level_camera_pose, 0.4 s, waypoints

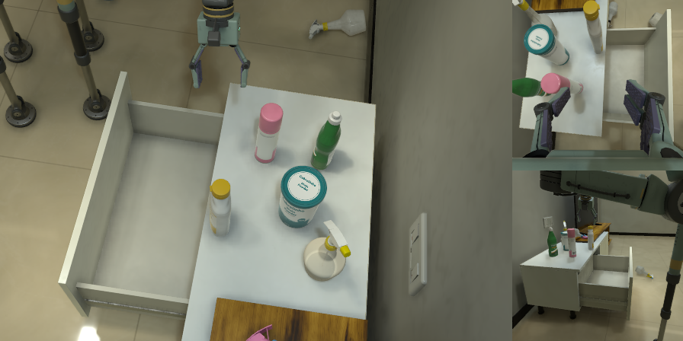R 0 1099 807, 6 88 -46, -99 11 8, 89. Camera 1779, 6 88 47, 100 -7 0
R500775452506588454401511508089

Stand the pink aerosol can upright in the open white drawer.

R529787447520585451407500463089
